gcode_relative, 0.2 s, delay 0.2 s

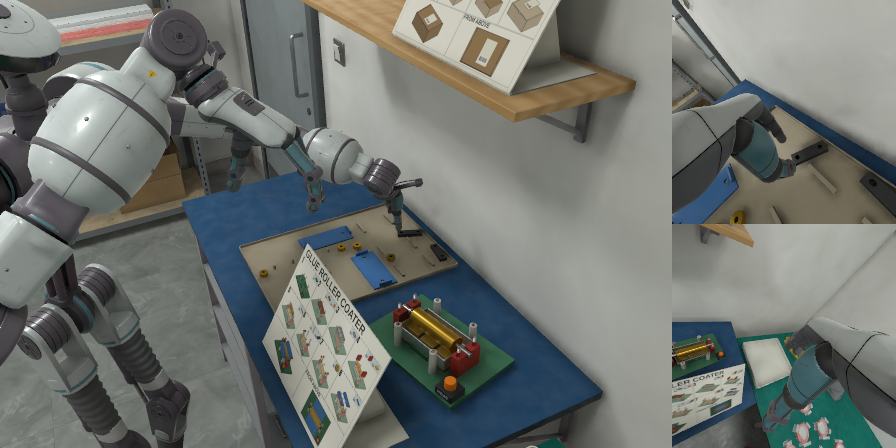R 637 -106 645, 0 0 -100, 100 0 0, 119, tips 21 -14 152, 30 130 154, 6 130 155. L 581 700 67, 13 6 -99, 39 -92 0, 20, tips 21 -29 154, 23 -86 155, 8 -54 93. Base. Camera 1058 -808 1118, -34 76 -56, 92 38 -6

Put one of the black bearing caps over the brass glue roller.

T2 G91 G1 X4.0 Y0.6 Z-7.4 A-1.3 B1.7 C0.0 S20.3
